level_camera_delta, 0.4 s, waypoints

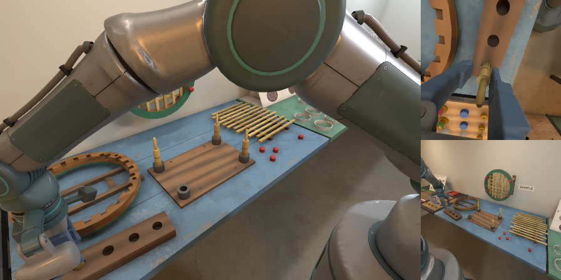R -280 442 239, 1 100 0, 55 -1 -84, 35. Base. Camera 516, 0 54 84, 100 0 0

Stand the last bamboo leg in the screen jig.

R500500500500500500475
